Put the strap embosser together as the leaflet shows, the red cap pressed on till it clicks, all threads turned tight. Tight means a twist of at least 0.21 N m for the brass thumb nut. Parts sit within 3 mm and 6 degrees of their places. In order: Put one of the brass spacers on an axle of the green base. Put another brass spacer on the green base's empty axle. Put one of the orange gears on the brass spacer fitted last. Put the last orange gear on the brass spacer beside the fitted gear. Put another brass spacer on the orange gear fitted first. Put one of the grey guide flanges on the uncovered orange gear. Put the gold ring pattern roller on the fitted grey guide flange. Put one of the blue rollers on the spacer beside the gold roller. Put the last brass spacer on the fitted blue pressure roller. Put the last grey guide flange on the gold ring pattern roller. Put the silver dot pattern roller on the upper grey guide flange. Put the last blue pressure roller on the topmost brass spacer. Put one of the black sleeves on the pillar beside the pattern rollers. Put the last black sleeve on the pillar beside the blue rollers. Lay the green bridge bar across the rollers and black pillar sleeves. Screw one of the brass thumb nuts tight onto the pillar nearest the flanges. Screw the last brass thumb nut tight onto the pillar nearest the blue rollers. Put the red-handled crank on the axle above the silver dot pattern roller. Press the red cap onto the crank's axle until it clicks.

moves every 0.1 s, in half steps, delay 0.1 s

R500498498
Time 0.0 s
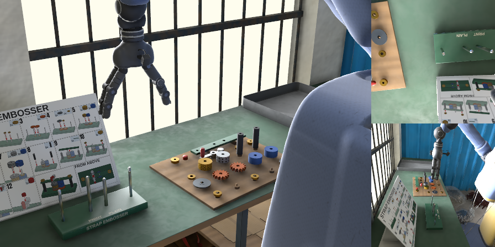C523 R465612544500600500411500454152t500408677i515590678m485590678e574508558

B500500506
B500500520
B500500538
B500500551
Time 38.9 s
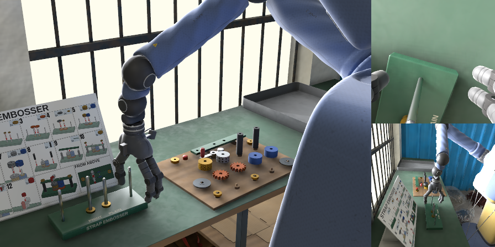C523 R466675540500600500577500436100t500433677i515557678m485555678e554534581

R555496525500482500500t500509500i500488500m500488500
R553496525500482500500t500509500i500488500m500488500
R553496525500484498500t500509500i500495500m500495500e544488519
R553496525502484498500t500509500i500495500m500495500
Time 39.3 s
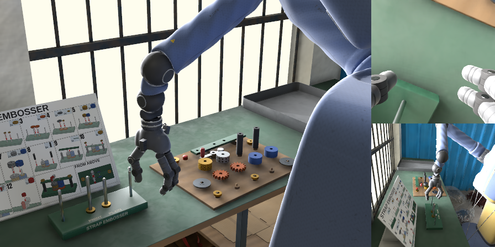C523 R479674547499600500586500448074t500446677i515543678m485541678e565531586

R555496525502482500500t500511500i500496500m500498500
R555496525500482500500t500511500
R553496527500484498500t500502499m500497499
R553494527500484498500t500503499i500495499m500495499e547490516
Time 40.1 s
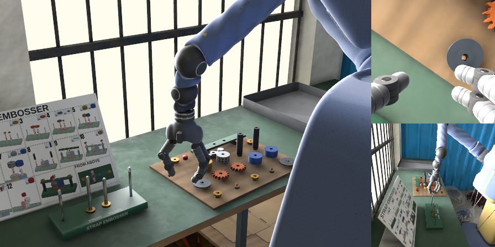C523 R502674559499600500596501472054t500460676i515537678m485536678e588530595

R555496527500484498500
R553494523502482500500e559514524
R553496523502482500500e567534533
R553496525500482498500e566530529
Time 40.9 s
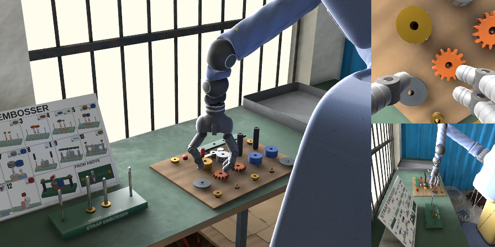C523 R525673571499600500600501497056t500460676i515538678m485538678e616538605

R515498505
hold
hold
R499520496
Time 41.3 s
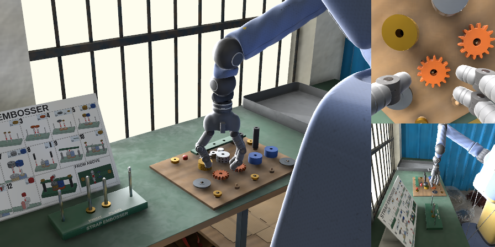C523 R527673572500600500600500498056t500460676i515538678m485538678e618540606

R500542498500498500500
R498546498
R498534498
R499516496
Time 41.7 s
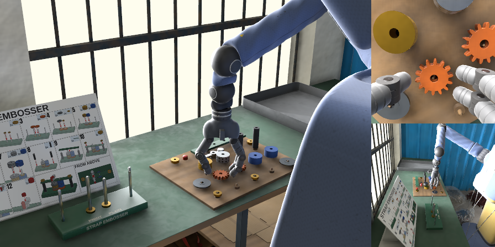C523 R527681572500600499600500499056t500460676i515538678m485538678e615545608

hold
hold
hold
hold
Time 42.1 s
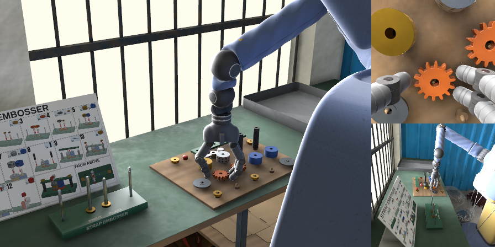C523 R527682572500600500600500499056t500460676i515538678m485538678e615546609

hold
R498498498
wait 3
Rt500504500i500495500m500496500
hold
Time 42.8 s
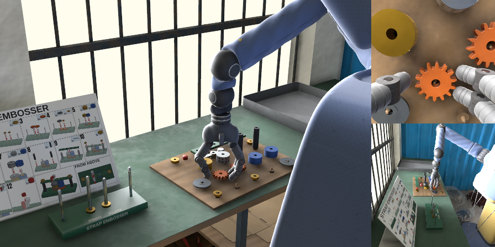C523 R526682572500600500600500499052t500462676i515536678m485536678e614546609

Rt500504500m500496500
Rt500504500i500496500m500496500
Rt500504500i500496500m500496500
Rt500504500i500496500m500496500
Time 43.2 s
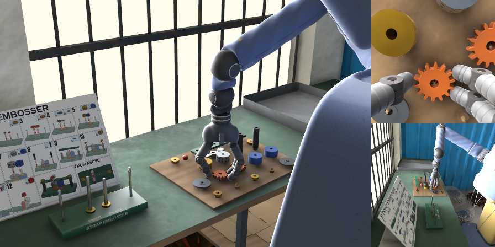C523 R526682572500600500600500499044t500466677i515532678m485532678e614546609

Rt500501500i500499500m500500501
Rt500504499i500498499m500498499
R500498498t500507498i500495499m500496499
R500496498m500495499
R500484498t500508498i500494499m500494499
R499470496
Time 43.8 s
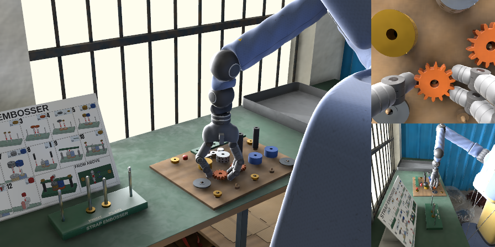C523 R526681572500600500600500499043t500467676i515532678m485532678e615545608

R491450493502504500500i500494499e504470489
R478436488502510500500e493460483
R446434469500522500500e460462479
R415444454500534500500e425472477
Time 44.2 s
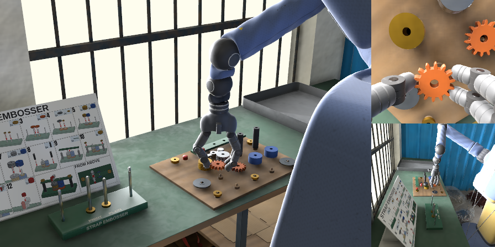C523 R518668567499600500599501488043t500467676i515532678m485532678e612538605

R393456446500540498500e398482473
R386464441500544498500e392490472
R388468440500544500500e395494470
R388468440500544502500e396496465
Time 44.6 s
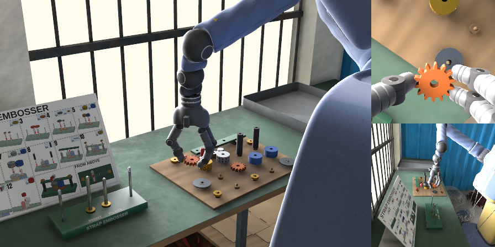C523 R495661556501600500590499457043t500467676i515532678m485532678e589534598

R388468440500546502500e400500463
R388466440500546502500
R388468440500544502500
R388468440500544500500
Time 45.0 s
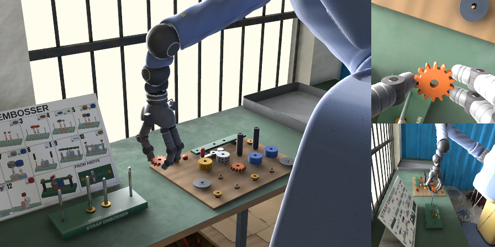C523 R474655545500600500574500432043t500467676i515532678m485532678e567533589

R386468441502544500500e400504440
R386470439502544502500e403504436
R394482441502542502500e410508437
R406498447500538502500e419496431
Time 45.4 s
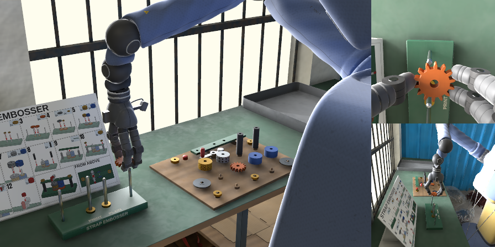C523 R450650533501600500548499412043t500467676i515532678m485532678e546534575

R440520468500524502500e445502453
R473534484500510502500e471518485
R495528497
hold
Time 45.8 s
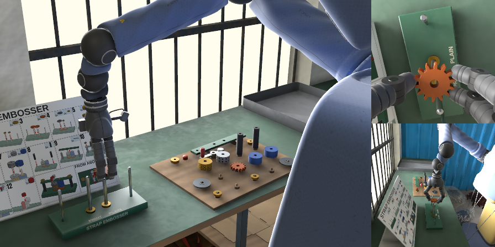C523 R441655529501600500538500407043t500467676i515532678m485532678e538535568

R502498500500500502500
hold
R501500496
R501510496
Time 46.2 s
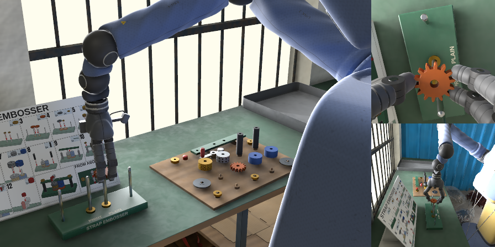C523 R442655529500600500538500407043t500467676i515532678m485532678e538536569

R499522496
R499528496
R499530496
R501544496
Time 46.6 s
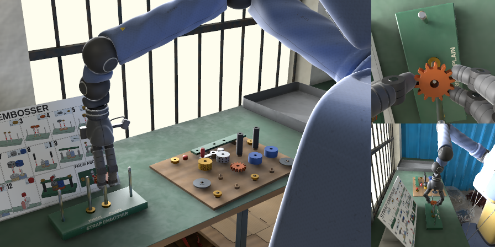C523 R442662529500600500538500407043t500467676i515532678m485532678e537539570

R499560496
R500568498e481542505
R500560498
R502544498
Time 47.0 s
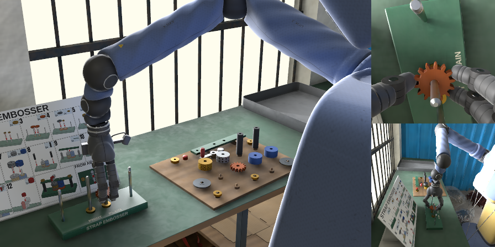C523 R442676529500600500538500407043t500467676i515532678m485532678e533547571

R502528498
R500512498
hold
hold
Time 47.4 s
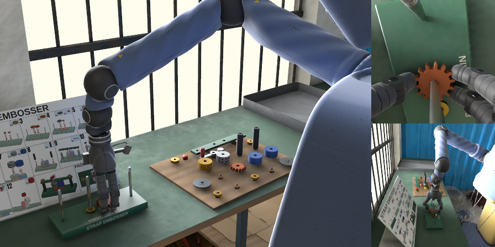C523 R442678529500600500538500407043t500467676i515532678m485532678e533550572

hold
Rt500503499i500497499m500497499
R499494496t500499500i500499500m500499500
R499480496t500498500i500502500m500502500
R500460498t500498500i500503500m500503500
R500430498t500497500i500504500m500505500
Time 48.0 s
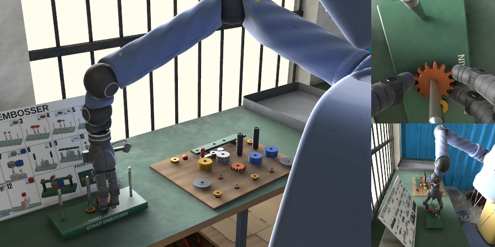C523 R441674529500600500538500407047t500464676i515534678m485533678e534547571

R504410499t500496500i500504500
R524410510500504500500t500497500i500504500m500503500e535446502
R547432522500508500500m500502500
R574468542500514500500
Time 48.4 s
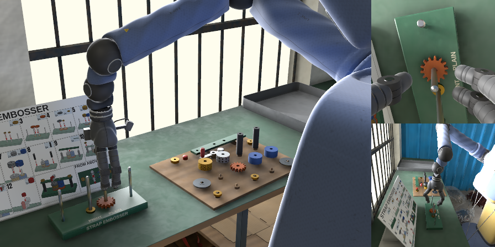C523 R448657532499600500534501406054t500461676i515538678m485538678e542536573

R597500554500518498500
R608516558500518498500e587510568
R608518558500518498500e590508563
R607516554500518498500t500499500e592510559
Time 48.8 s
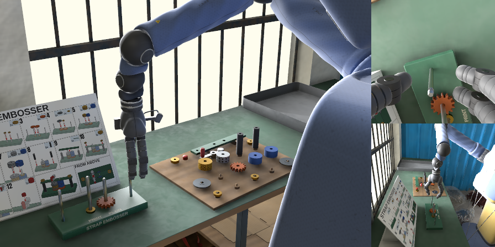C523 R471660545499600500521500402055t500461676i515538678m485538678e561537587

R607518556500520498500e597516558
R607518556500520498500e599518554
R608518558500518498500e604518551
R608516558500518498500e605518545
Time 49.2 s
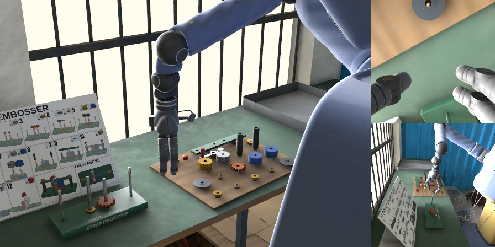C523 R491664556499600500509500400055t500460676i515539678m485538678e584539599

R608518558502520498500e607520540
R607516556502520498500e610520536
R607516556500518498500e615522531
R605516557500518498500e618524526
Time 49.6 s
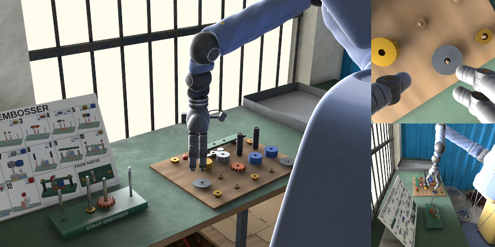C523 R514668569499600500494500400056t500460676i515539678m485538678e608543607

R605516557500518498500e617526520
R601516553502518498500e615528517
R592514549502516498500e605526510
R572510538502512498500e582524506
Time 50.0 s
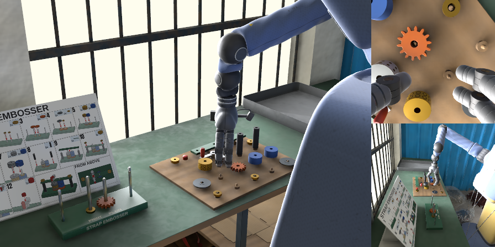C523 R535672581499600500482500402056t500460676i515539678m485538678e633549610

R549506526502510498500e557516502
R524502510e529508501
Re508502501
hold
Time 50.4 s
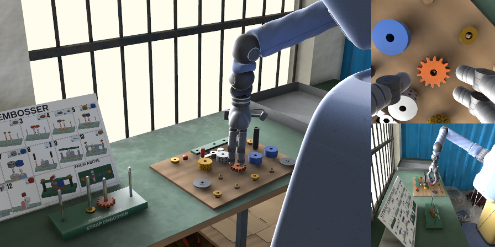C523 R542673585500600500477500403056t500460676i515539678m485538678e640550610

R497496496500500500500
R500502498
R502520498
R502540498
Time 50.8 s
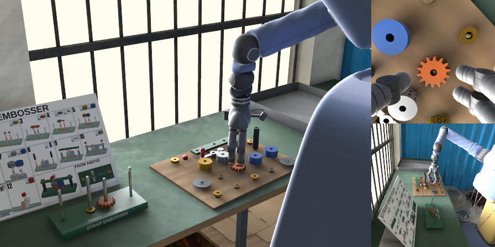C523 R542676585500600500477500403056t500460676i515539678m485538678e640551610

R500544498
R500534498
R500516498
hold
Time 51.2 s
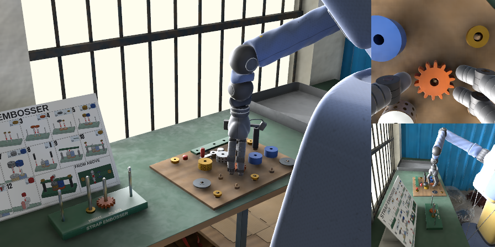C523 R542682585500600500477500403056t500460676i515538678m485538678e638556612

hold
Rt500504500i500495500m500495500
hold
Rt500504500i500495500
Rt500504500i500495500m500495500
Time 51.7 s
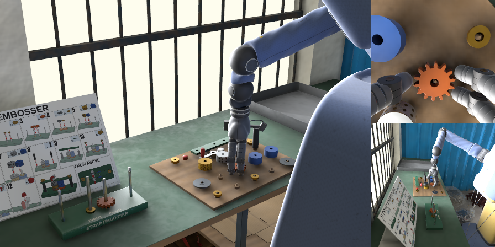C523 R542682585500600500477500403049t500463676i515535678m485534678e638556612

Rt500504500i500495500m500495500
Rt500500501i500495500
Rt500502500i500498500m500499500
Rt500505499i500497499m500497499
Rt500508498i500495499m500495499
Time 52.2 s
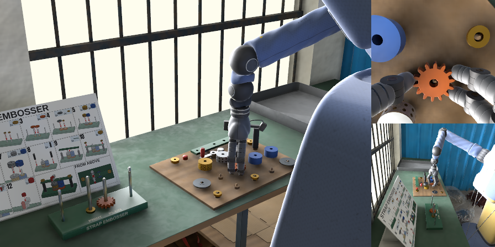C523 R542682585500600500477500403045t500465677i515532678m485532678e638556612

R500496498i500495498
R500486498t500508498i500493498m500493498
R499470496e507484495
R490448492500498500500e502470489
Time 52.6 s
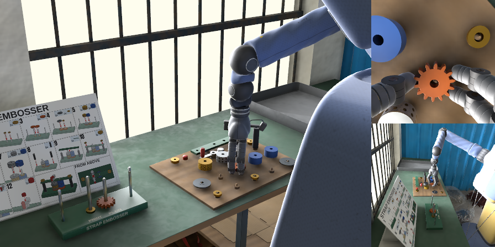C523 R542681585500600500477500403043t500466676i515532678m485531678e639554612

R477434484500496500500m500494499e490464488
R445438467500488500500e449462489
R414448448500480500500e409462490
R392462438500476498500e382466488
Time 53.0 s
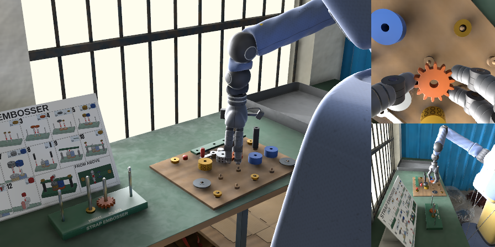C523 R531667579500600500486500401043t500466676i515532678m485531678e628545609

R387470434500476500500e377474483
R389474432500476500500e380478478
R389474434500476502500e383480472
R389474434500476502500e385482467
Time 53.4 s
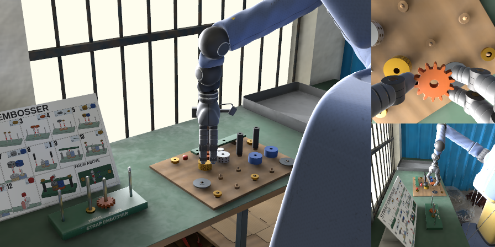C523 R508662565501600500503500400043t500466676i515532678m485531678e601539604

R387472432500474502500e386484463
R387474432498474500500e389486458
R387476432498476500500e392488452
R389474434500476502500e398490449
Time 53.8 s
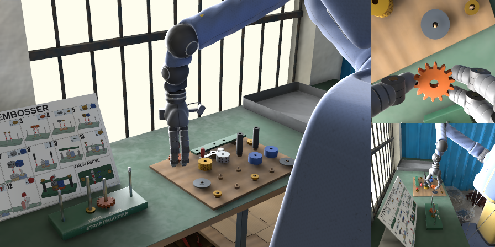C523 R487658553501600500519500402043t500466676i515532678m485531678e576534594

R389472434500476502500e401490444
R389472434500476502500e402490438
R389476432500476502500e403492432
R389476434500476502500e406494429
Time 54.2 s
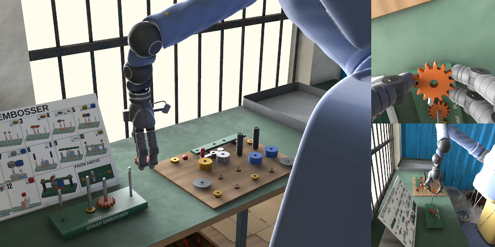C523 R460652538501600500539500408043t500466676i515532678m485531678e555531579

R389474434500476502500e407496423
R391474436500476502500e415496421
R400478440500478502500e421500422
R427496456500484502500e442508445
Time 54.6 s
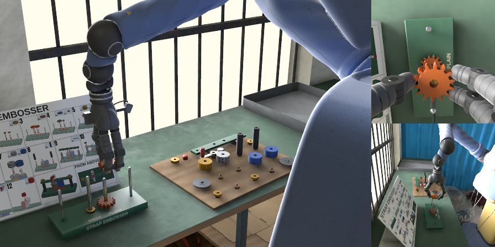C523 R440648526501600500553499415043t500466676i515532678m485531678e536530562

R459514475501490504500
R486516490
R498504498500500502500
R502498500
